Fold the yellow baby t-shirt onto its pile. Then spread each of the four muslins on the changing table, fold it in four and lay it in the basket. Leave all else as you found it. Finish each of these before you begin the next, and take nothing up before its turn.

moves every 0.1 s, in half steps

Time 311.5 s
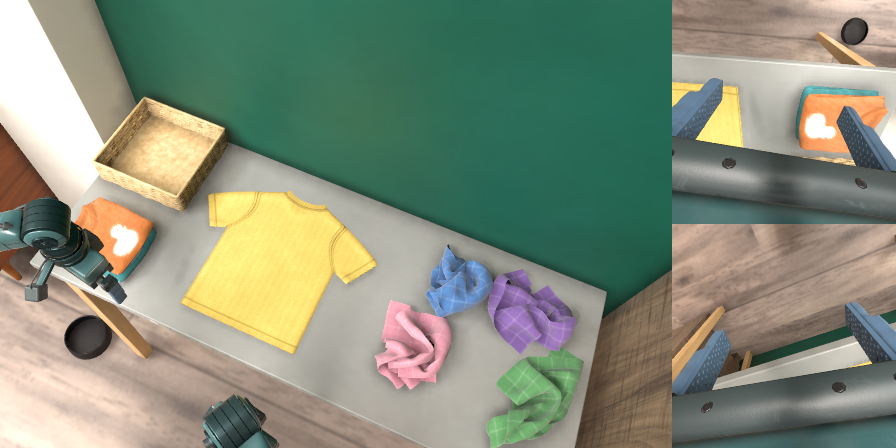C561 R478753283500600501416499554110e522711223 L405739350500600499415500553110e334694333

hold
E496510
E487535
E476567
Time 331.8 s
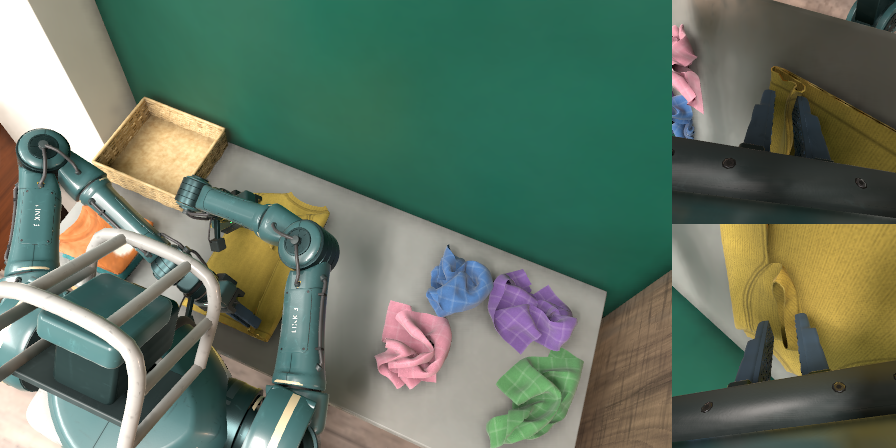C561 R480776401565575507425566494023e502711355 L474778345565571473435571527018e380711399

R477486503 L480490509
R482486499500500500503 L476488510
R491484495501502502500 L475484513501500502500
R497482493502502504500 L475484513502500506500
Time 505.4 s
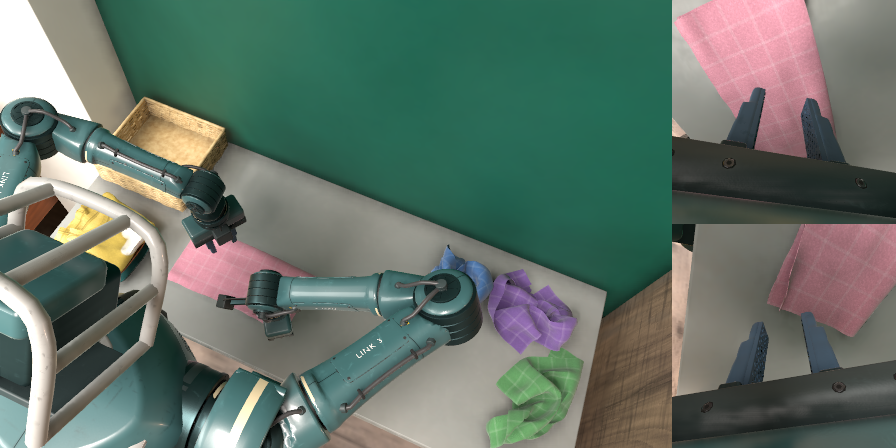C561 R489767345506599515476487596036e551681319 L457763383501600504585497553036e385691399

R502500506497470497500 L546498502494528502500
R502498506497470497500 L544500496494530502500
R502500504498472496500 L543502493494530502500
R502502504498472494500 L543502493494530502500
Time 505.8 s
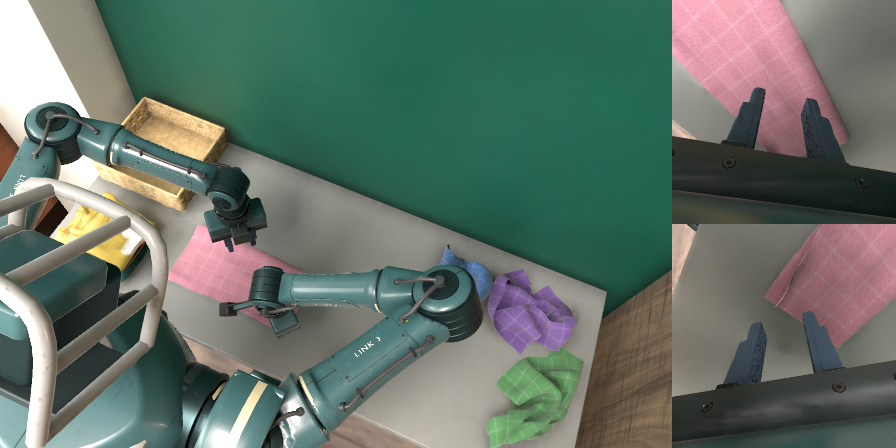C561 R489767346506599515455489589037e551678320 L467763382499600499595501532036e394692398

R501504506498472494500 L542504491494528502500e546502491
R501506506497472497500 L544508490494528501500
R500508504497470497500 L544512490496530500500
R498510505498470496500 L543514488496530500500
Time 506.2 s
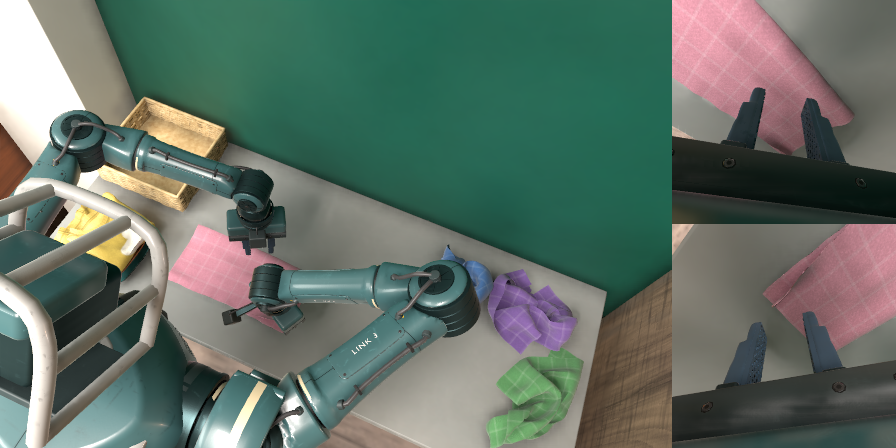C561 R489768347506599513436493577037e549677321 L476765380497600495599503510036e404694396

R497512508498472496500 L543516488496528500500
R499512507497472497500 L542518486493528499500
R498512505497470497500 L544520486493530499500
R496514506498470496500e499514507 L544522486495530498500
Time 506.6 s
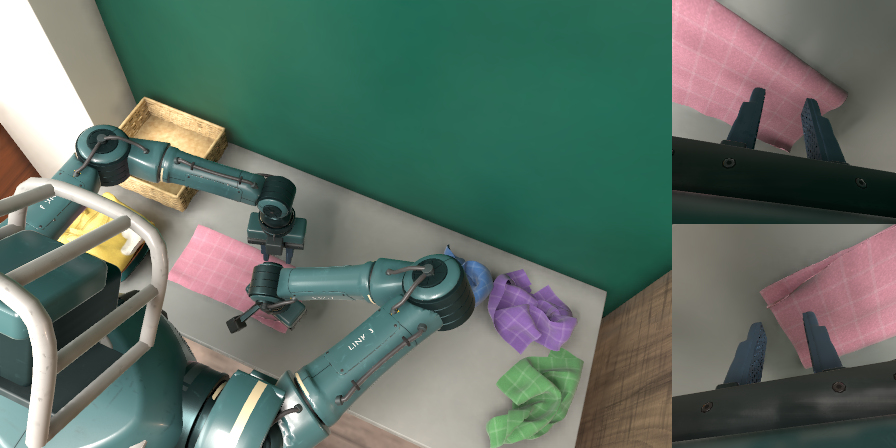C561 R489771349505599513421496561037e548678323 L486769377496599490599503488036e414699392

R496516506498472496500e501524506 L544522486497528497500
R496518506498472496500e501522506 L544524486495528498500
R496516506498470496500e492508512 L543526484495528498500
R496516506498472496500 L541526483497528497500
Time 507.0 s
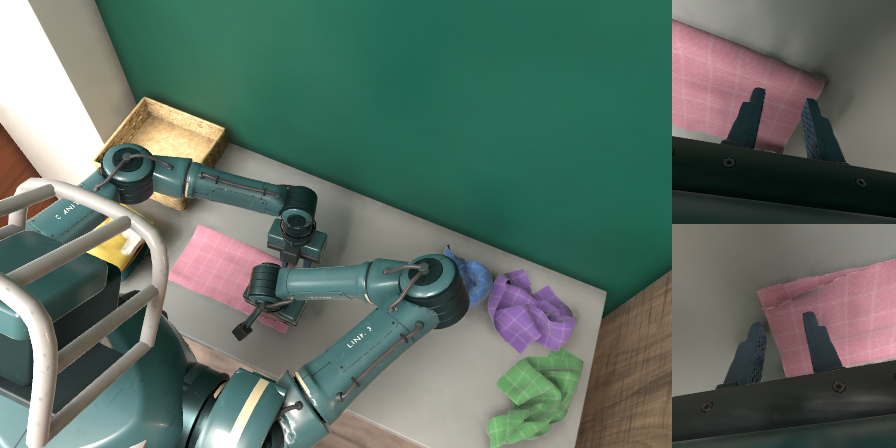C561 R488774350506599513409500542037e547681325 L495775374495599487594501467036e424703386

R498510505499484498500 L526516489499518498500
L509506496
hold
hold
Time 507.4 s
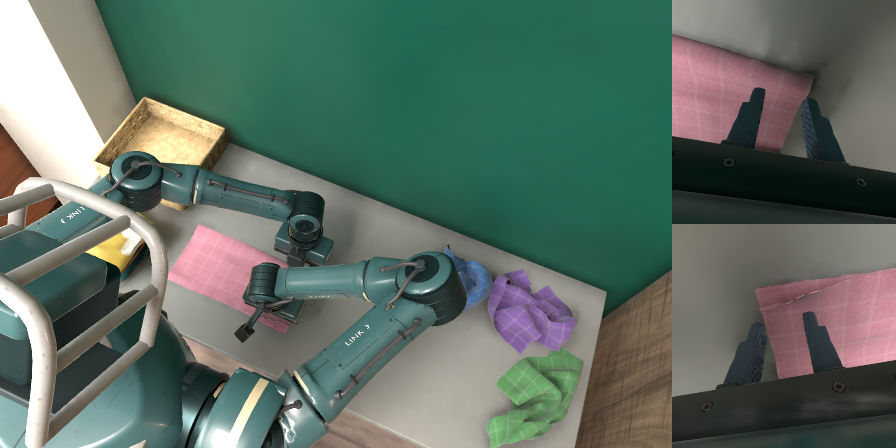C561 R488775351505599513408500538037e546682326 L497776373495599488592500462036e427705383

hold
hold
R499498498
hold
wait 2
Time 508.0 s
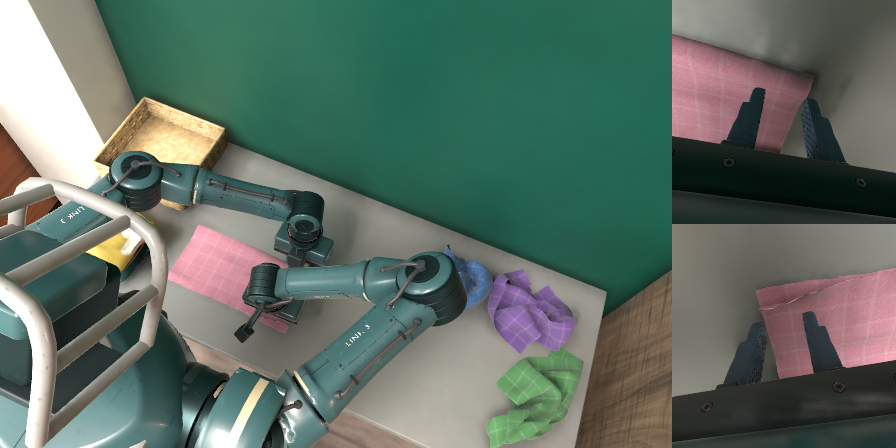C561 R488775350505599513408500538037e546682326 L497776373495599488592500462036e427705383

R501510502 L501512502
R501520502 L502522504
R501524502 L502528504
R501522502e506530498 L502526504
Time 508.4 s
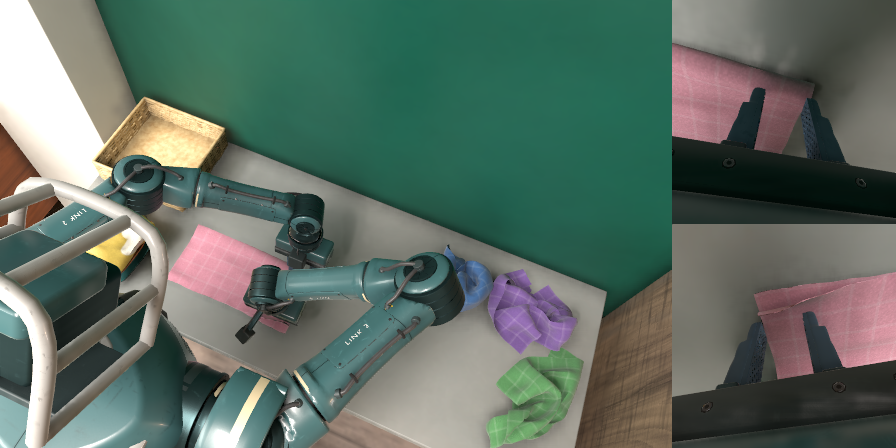C561 R488779351506599513408500538037e546684327 L497780374495599488592500462036e428707382

R501522502e508536494 L501526502
R501522502e506528498 L501524502
R500514500e504516498 L501514502
hold
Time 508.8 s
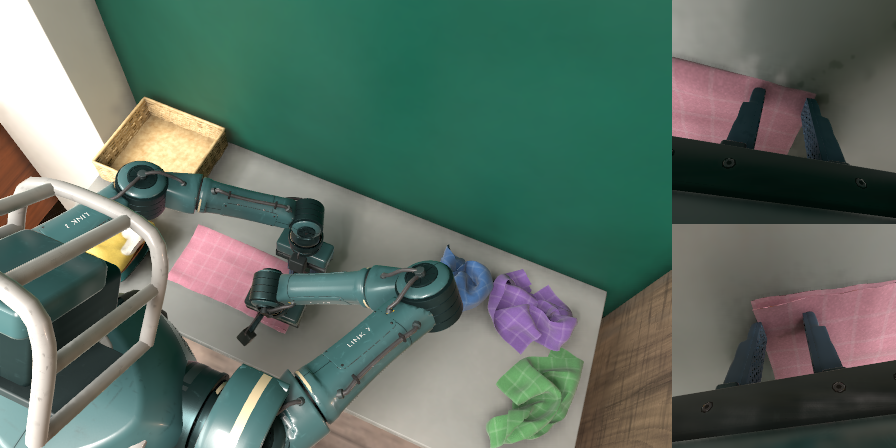C561 R488782351506599513408500538036e547690326 L497784374495599488592500462036e428709381

R500502500
hold
R498502501500498500490 L498504501500500500490
R496502502 L494506502
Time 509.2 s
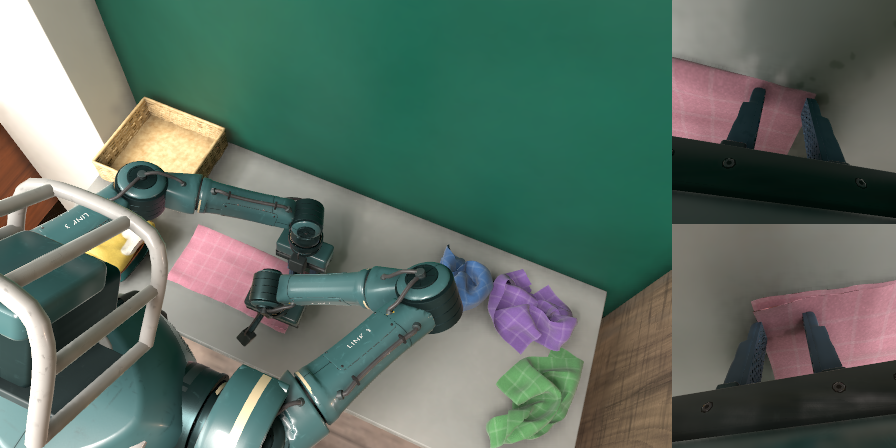C561 R488782351505599513407500538032e547690326 L497784374495599488592500462035e428710381

R494502502500500500490 L493506503498500501490
R493504503500502500490 L493506503498500501490
R493504503500500500490 L491506504500500500490
R494504502 L491506504500498500494
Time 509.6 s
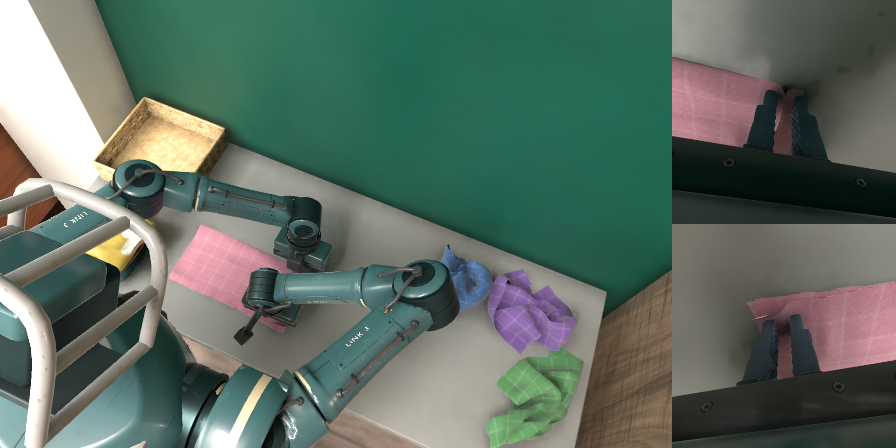C561 R486782352505599513407500538013e546690328 L496784375495599488592500462015e427710382

R494504502500500500495 L491506504501498502493
R494504502 L493506503
R496504502498500501497 L494506502498500501497
R494504502 L493506503
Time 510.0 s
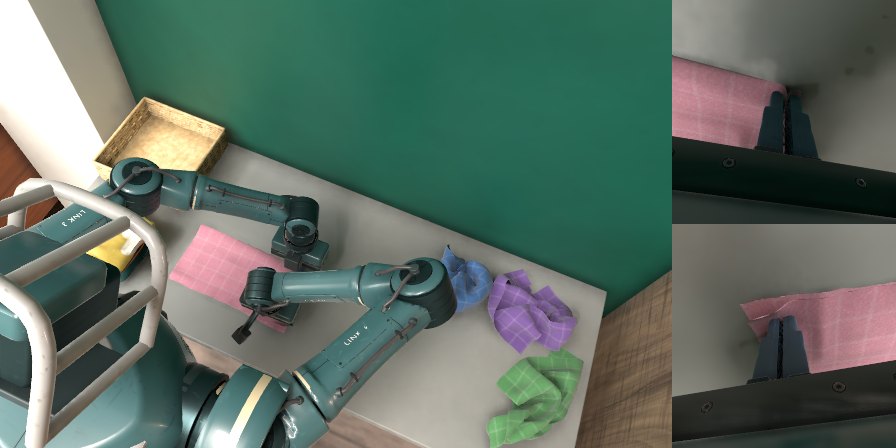C561 R485782352505599513407500538000e545691328 L495784375495599487593500462003e426710383

L494506502
R498504501
R498504501 L494506502
L494506502501500502490
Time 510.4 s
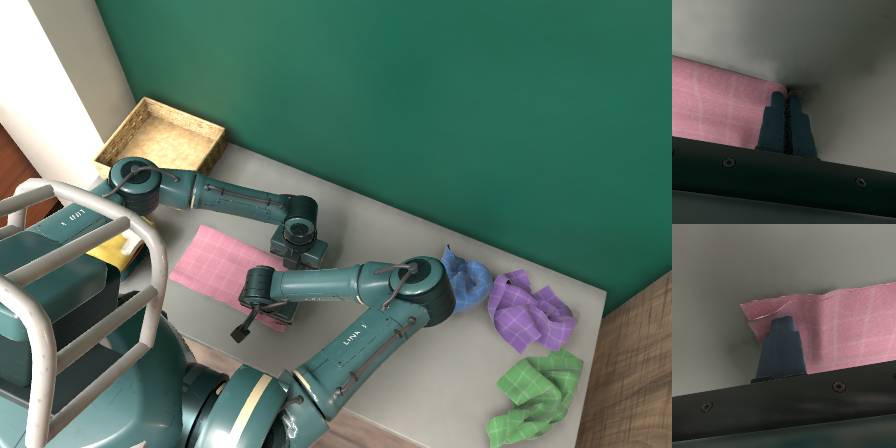C561 R485783352505599513407500538000e545691329 L494784375495599487593500462003e425710384

R498504501
hold
hold
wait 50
R500494500 L498504501496500502500
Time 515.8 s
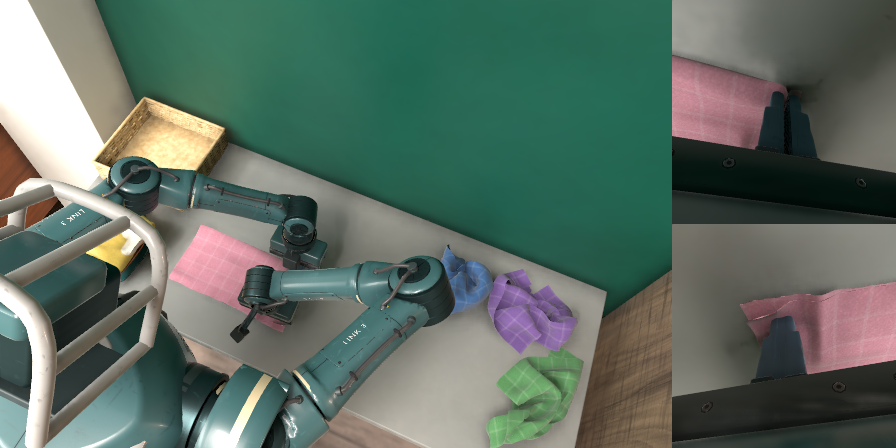C561 R485782353505599513407500538000e545691329 L494784376495599487592500462003e425710384

R502486499496500502500 L498502501494500502500
R503484501 L498500501493500503500e506496498
R503488501496500502508 L498500501493500503500
R503494501494500502500 L498500501494500502500
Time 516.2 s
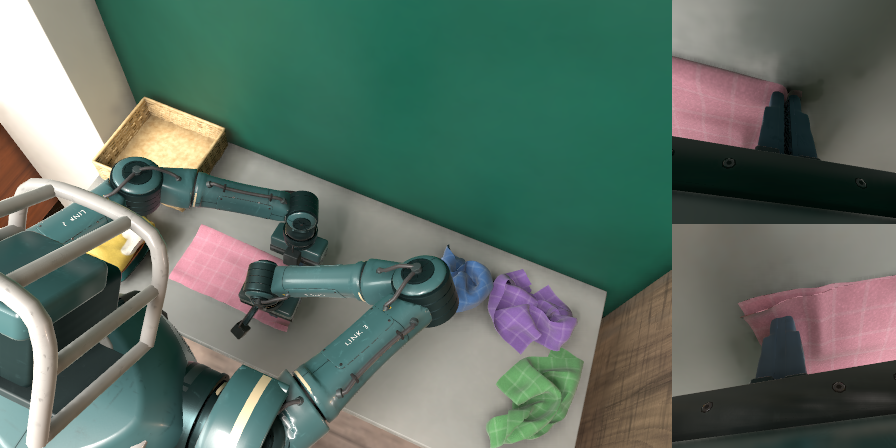C561 R485779352504599510407500538003e545689328 L494784376493598482592500462003e426709383

R503498503493500503519 L500498500494500502500
R505500502493500503500 L500498500494500502500
R504500500494500502523 L500498500494500502500
R503500501493500503500 L500500500494500502500
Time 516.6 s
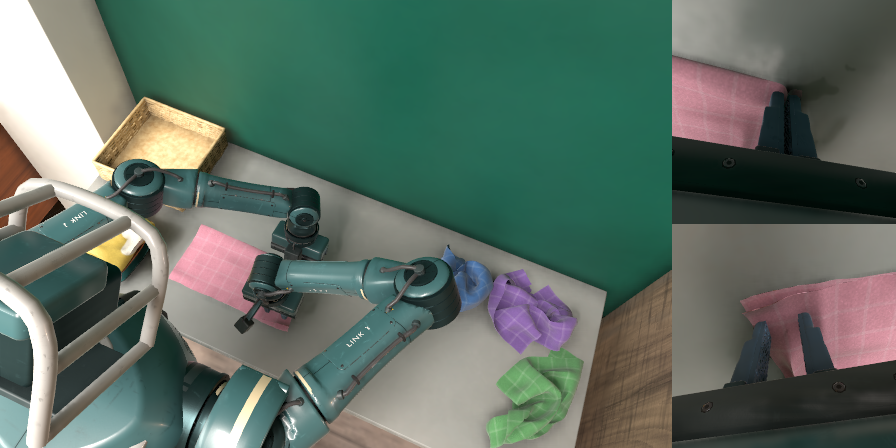C561 R486779353502600505407500538033e546688327 L494783376491597478592500462003e427710383

R503500503493500503500 L500500500494500502500
L500500500
hold
hold
hold
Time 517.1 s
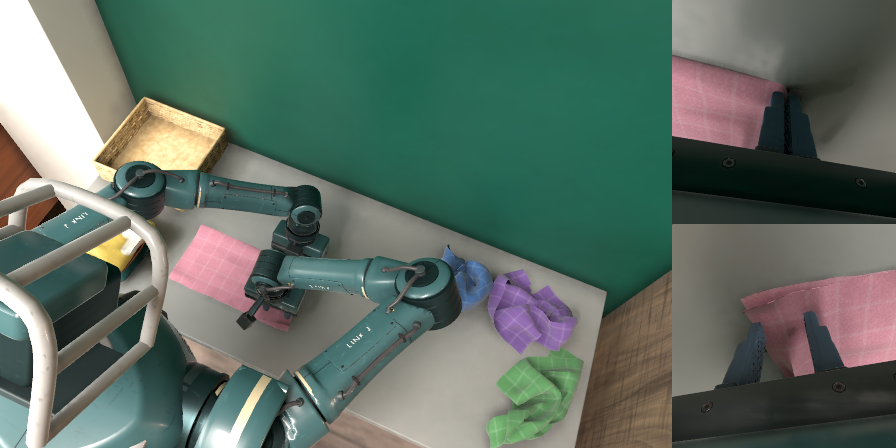C561 R486779353501600502407500538038e547688327 L494783376491597476592500462003e427710382

R501508497
R502516495
R503520492
R503518492
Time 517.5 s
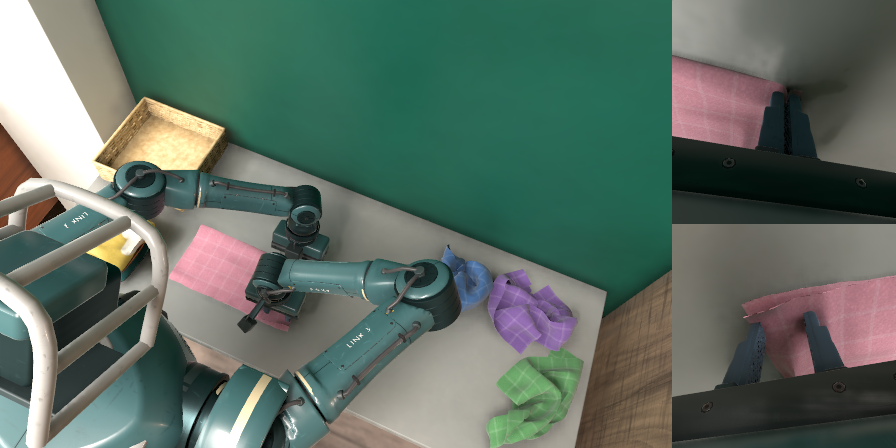C561 R487782352501600502407500538038e547690327 L494783376491597477592500462003e427710382

R503510497
hold
hold
R500506500498500501492
R498506501498500501490
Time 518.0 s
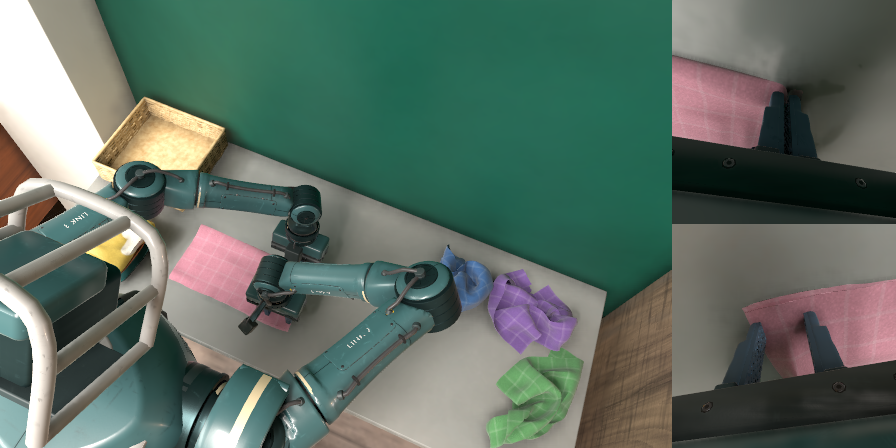C561 R487783352500600502407500538035e547690327 L494783376491597477592500462003e427710382

R496506502500500500490
R496506500499500498490
R496506500
R498506501500500500494
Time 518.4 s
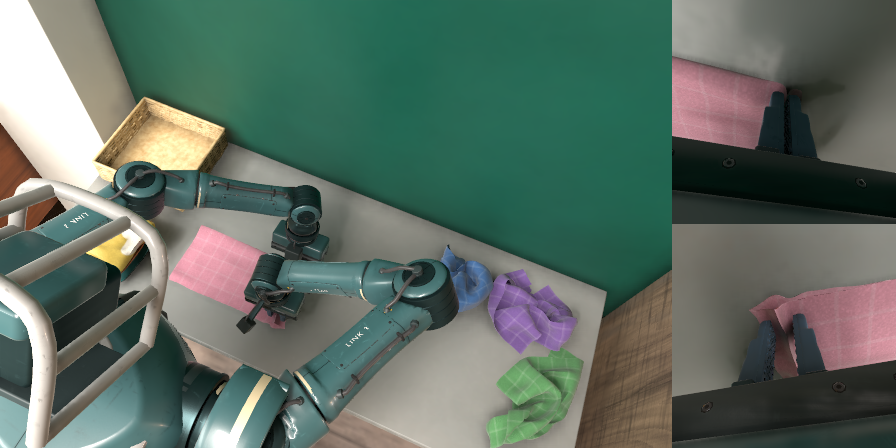C561 R486783352501600502407500538019e546690328 L494783376491597476592500462003e427710382

R497506499
R497506499500500500496
R496506500
hold
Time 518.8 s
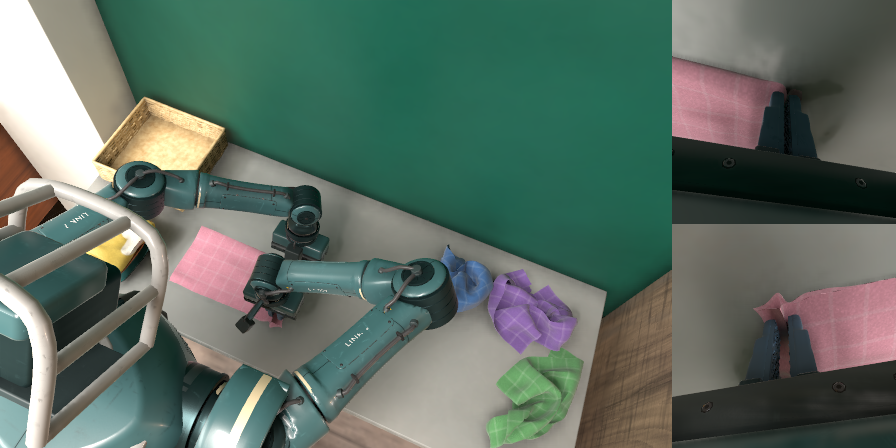C561 R485783353501600502407500538011e546691328 L494783376491597476592500462003e427710382

R497506499498500501497
hold
R497506499500500500503
hold
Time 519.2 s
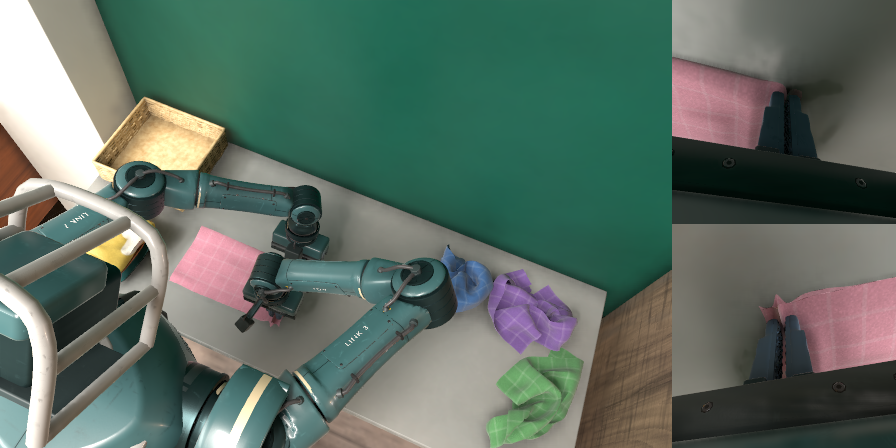C561 R485783353501600502408500538006e545691328 L494783376491597476592500462003e427710382

R497506499500500500497
R497506499498500501497
hold
R499506498500500500504
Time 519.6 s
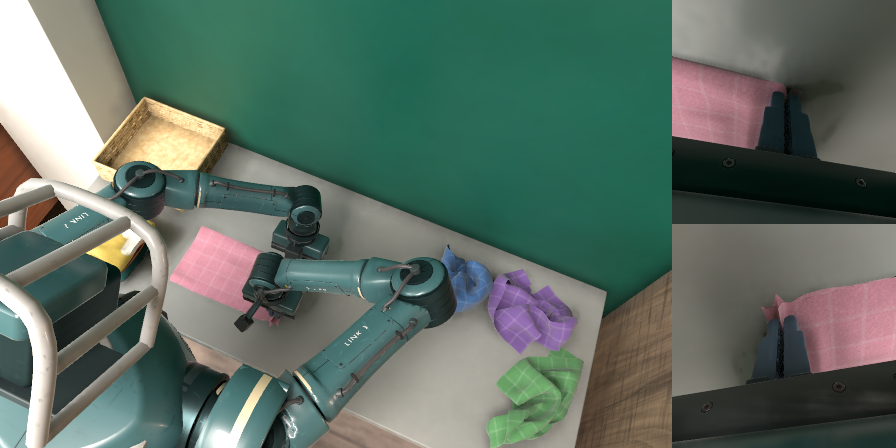C561 R485783353501600502408500538003e545691329 L494783376491597477592500462003e427710382

R499506498500500500495
hold
hold
R497506499
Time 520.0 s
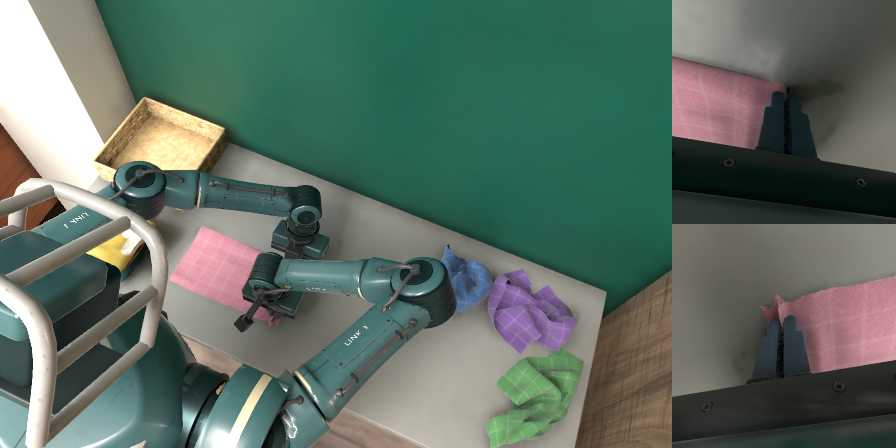C561 R485783353501600502408500538003e545691329 L494783376491597477592500462003e427710382

hold
hold
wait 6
R496494500 L496490502
R492480501499500498500 L493478503
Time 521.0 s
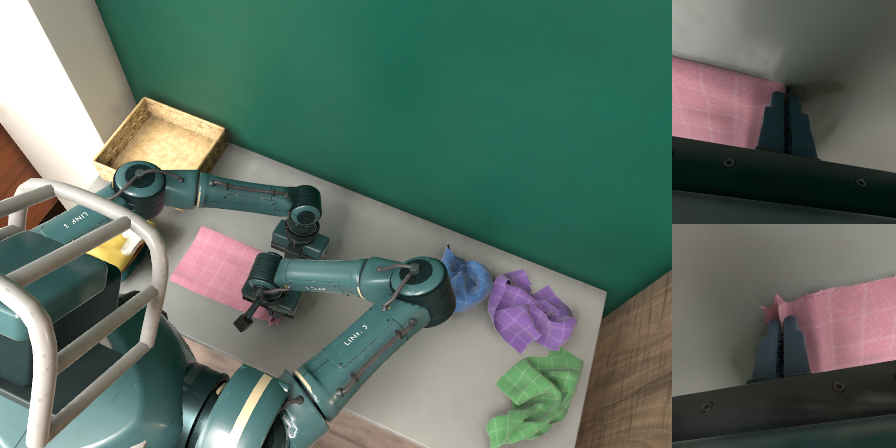C561 R485782353501600502408500538003e545690329 L494783376491597477592500462003e427710382

R488470503e486474513 L488474507499500498500
R484468504500500496500e483472516 L486474508500500496500
R482470508500500496500e481480517 L482474510499498494500
R480470509498500494500 L480474509499498494500
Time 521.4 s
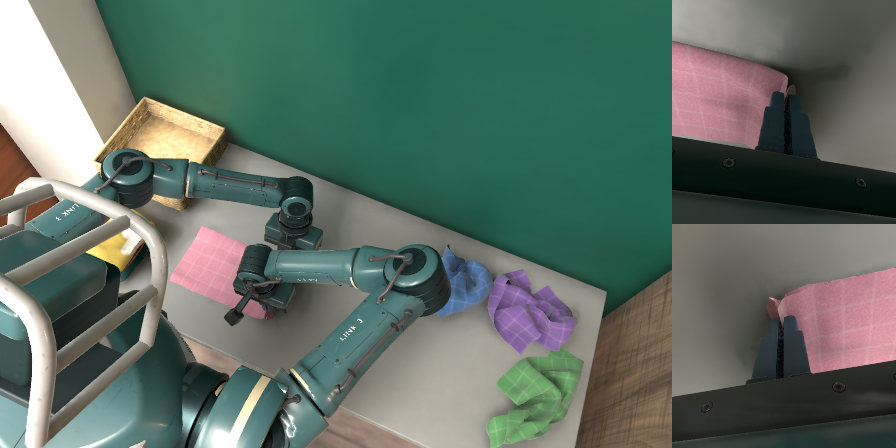C561 R481776354504600502408503538003e542686332 L491777377494597476593497462003e421707387

R476466510498500494500 L474470511501500493500
R471466513501500493500 L469466513503500492500
R463464516501500491500 L464464517502498490500
R458462518500500489500 L457462521502498490500
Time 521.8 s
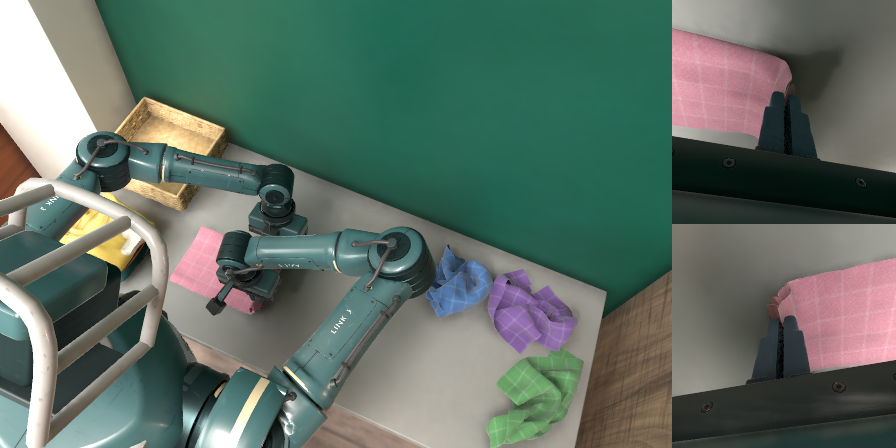C561 R475768357509600502408508538003e535681337 L484770380500598478592492463003e411703393

R455464521500500489500 L451464523502498488500
R452470520502500488500 L450468521502498488500e425476523
R452478520500500489500 L450476521500500489500
R455486521497500488500 L450486521498500490500
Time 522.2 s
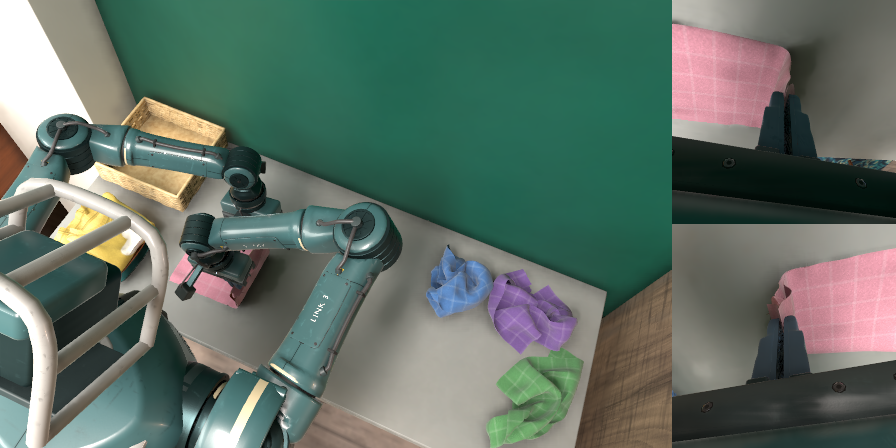C561 R465761361518598502409516538003e522678345 L473763384508598480592484464003e395699398

R457498521497500488500 L453498522495498489500
R458508518497500488500 L454508520495498489500
R458516518495500489500 L456518519495500487500
R458524518495500489500 L457524521495500487500
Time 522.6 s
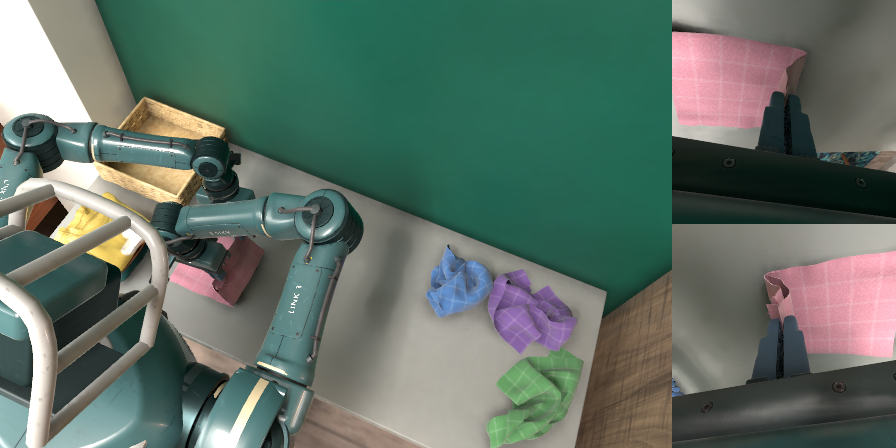C561 R455762365526596498411525538003e508680351 L463764389517596476590475465003e380701399

R458532518495500487500 L457530521495498487500
R459534517496500486500 L458534520495498487500
R461534516497500488500 L459534517495500489500
R465532515496500491500 L463534516496500491500e459512489
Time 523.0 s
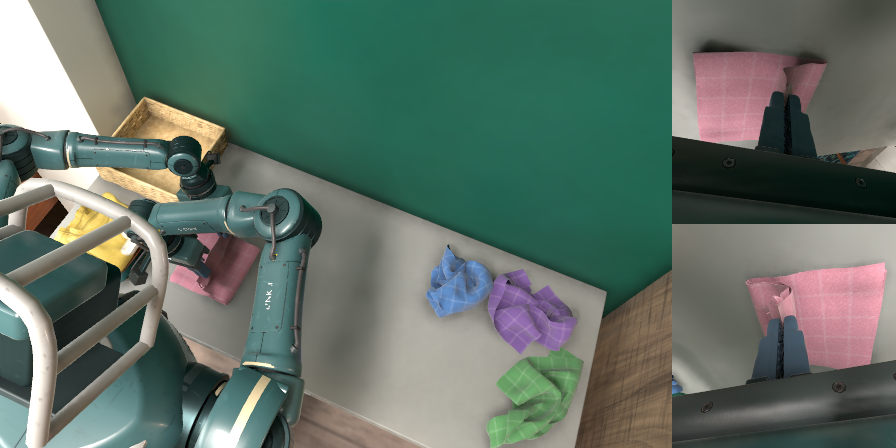C561 R447769369536593495414535537003e492687354 L454771393526593473588466467003e367707397

R469530513498500494500e458548505 L469532515497498493500
R471532512499500494500e470560500 L471530514498498494500e482506494
R474532511e471560497 L473530514498500494500e474516489
R478528509498500496500e476550495 L477528512
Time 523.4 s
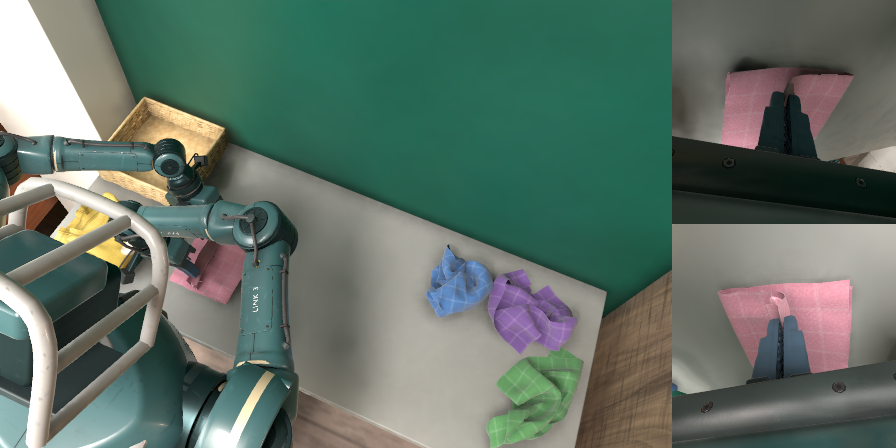C561 R440776372540591493416539537003e484698354 L447778395530591471586461468003e360709394

R487518505e481532497 L485520506
R496508502
hold
hold
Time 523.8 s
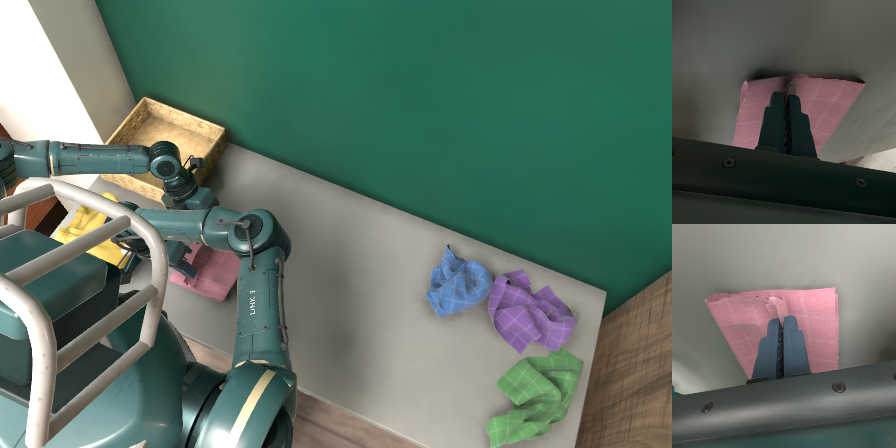C561 R438779373541591492416540537003e482702354 L445780396531590471586460468003e359710394

L500500500499500498500
R500500500500500500510 L500500500500500500510
R500500500501500502507 L501500502501500502506
R498500501502500504508 L501500502502500504511
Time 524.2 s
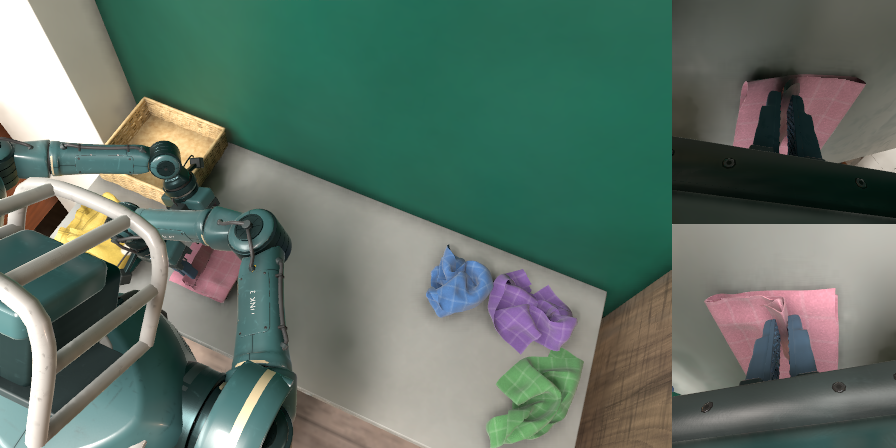C561 R438779373540591493416540536010e483702354 L445780396531591471586460468008e359710394

R496502502503500507500 L496502502502500506500
R494502502504500509504 L494502501505500507507
R491500504504500509500 L491500504504500509500
R483500507505498511500 L483500507505500511500
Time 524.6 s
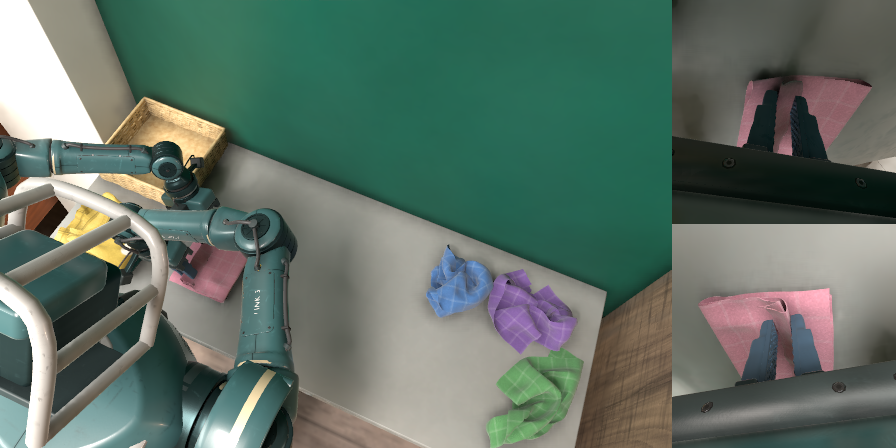C561 R437779373535594495414534537015e485702354 L444780397526593473588466467015e360709394

R476500510505498513500 L476500510505502513500
R472500512506500515500 L472500510506502515500
R472500512506500515500 L472500512507502517500
R474500511506500515500 L474500511507502517500
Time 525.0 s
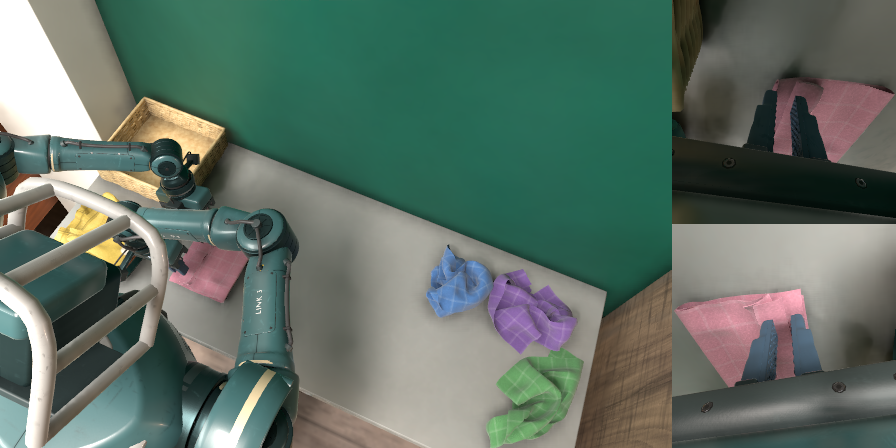C561 R432779376525597500410523538015e486702354 L438780399515596477591477465015e360707395

R480500509504500516500 L480500509506500515500
R487496505504498514506 L487496505505500513506
R496480502505498513500 L496480500505502513500
R504462498505500513509 L503462497505502511511
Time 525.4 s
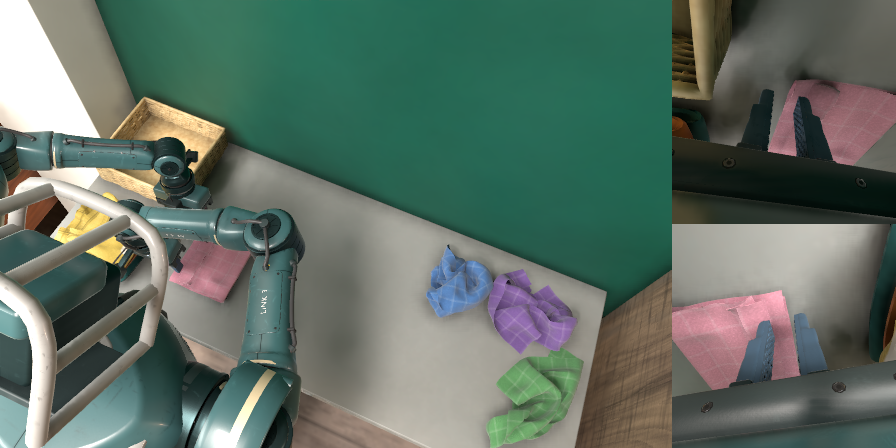C561 R428777377514599503408512538021e489701354 L435779400505598481592488463021e362705396

R511442495505500511500 L511442495505502511500e522464510
R511438495503500507500 L513438495504500509500
R507462497502500504500 L507462497
L500488500
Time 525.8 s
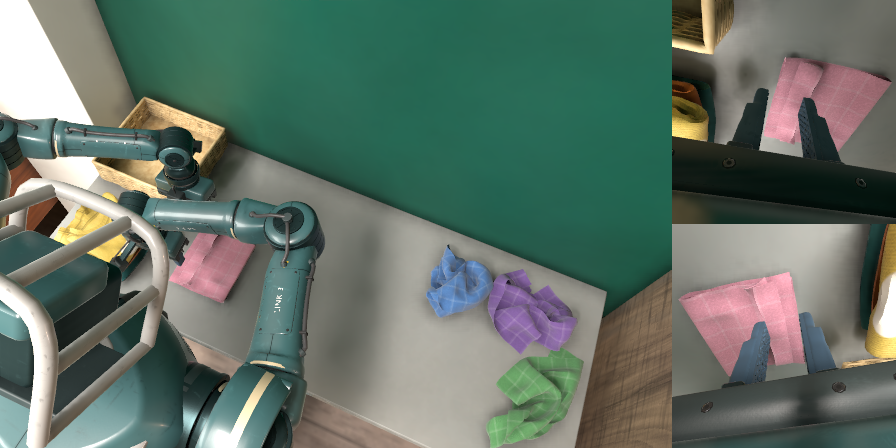C561 R431766376508599506408505538030e497695354 L438768399499599484593495463030e366698397

hold
hold
R500500500
R500500500500500500503 L502500499
R519498490499500503500 L521498493503500501500
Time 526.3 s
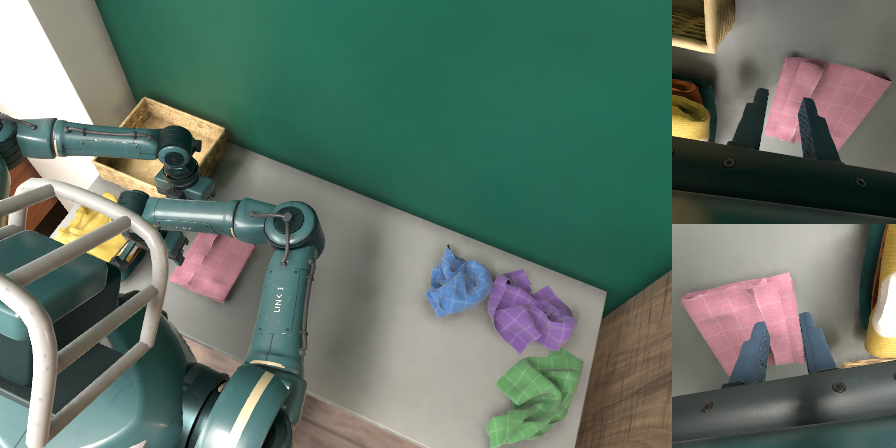C561 R430766376508599506408505538033e497695354 L437767400499599484593495463030e366698397

R544496475499500507500 L548496486506500504504
R558494469499500507500 L566496481509502505500
R560496468499500507503 L567496478508502503503
R555498470 L562498478507500501500
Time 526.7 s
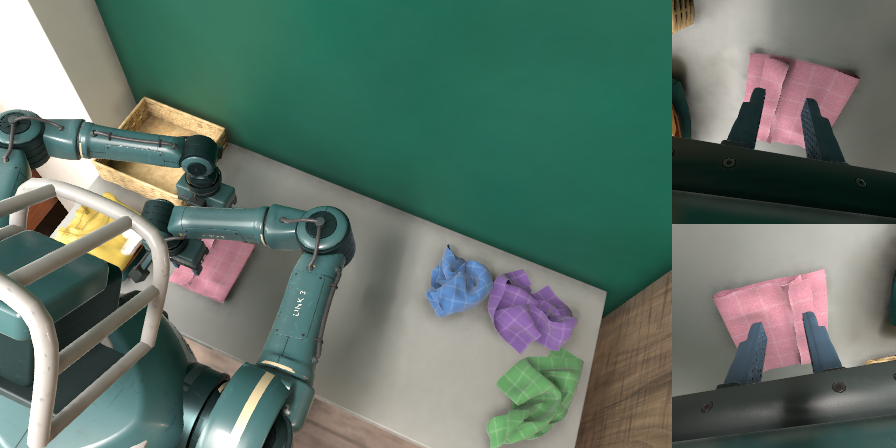C561 R441765370503600506407501538036e511694351 L450767396496599489592499462036e378699399

R553500471499500503500 L562500476506500499500e561494500
R549520473 L559518475506500498500
R546546474498500501500 L557544476506500498500
R532544482 L541544483
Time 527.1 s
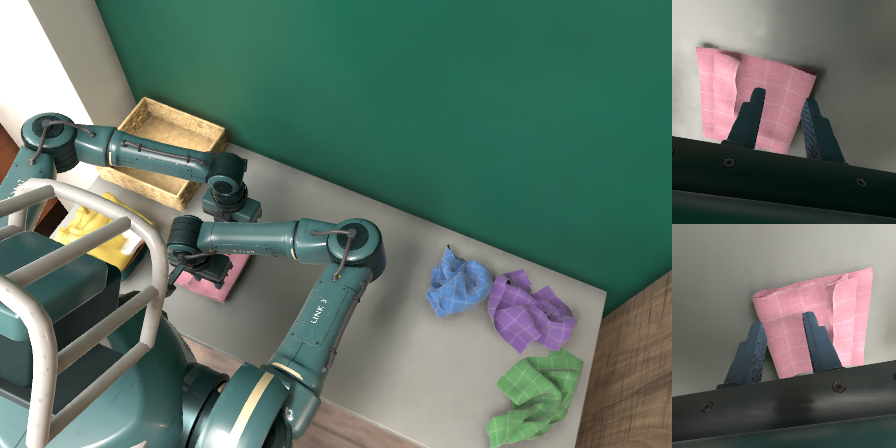C561 R452770364502600505408500538036e522696346 L463771391497600493592500462036e392700398

R512520493500500500503 L517518493500500500503
hold
hold
hold
